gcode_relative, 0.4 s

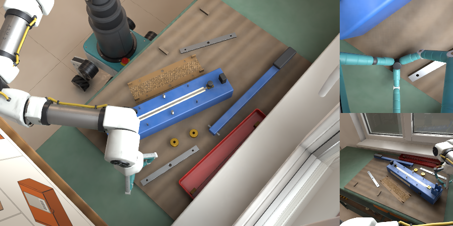R 541 -488 -8, -5 0 -100, 100 -1 -5, 13, tips 0 -11 166, 12 7 167, -12 7 167. Base. Camera 818 -594 1136, -24 27 -93, 82 57 -5

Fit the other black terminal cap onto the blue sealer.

G91 G1 X-0.7 Y0.4 Z15.1 A0.0 B0.0 C0.0 S0.0
